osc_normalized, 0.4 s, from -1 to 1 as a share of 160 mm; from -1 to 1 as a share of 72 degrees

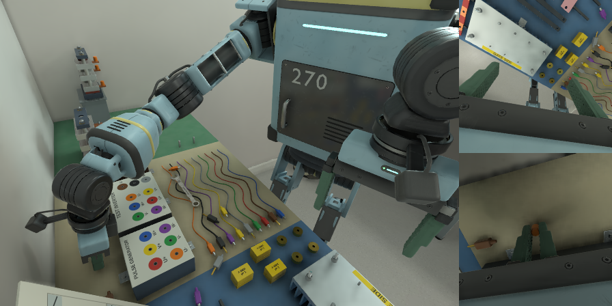R 630 -233 24, 13 -5 -99, -34 -94 0, 13. L 393 180 267, 0 0 -100, 0 -100 0, 110. Base. Camera 691 167 529, -65 -50 -56, -63 77 4

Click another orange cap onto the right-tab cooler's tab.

[-0.199, -0.249, 0.278, 0.000, 0.000, 0.000, 1.00, 0.000, 0.000, 0.000, 0.000, 0.000, 0.000, -1.00, 0.000, 0.000, 0.000]
